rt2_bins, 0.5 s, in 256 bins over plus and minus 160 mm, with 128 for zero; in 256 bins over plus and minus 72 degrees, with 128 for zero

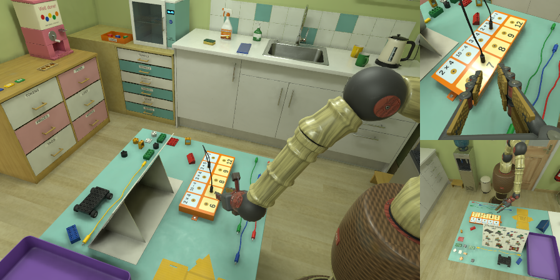R 635 18 114, 44 -61 -66, -81 -59 0, 30. Base. Camera 486 689 887, 25 -76 -60, -93 -36 6

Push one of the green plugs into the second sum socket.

0 107 142 136 155 146 112 197 128 128 128
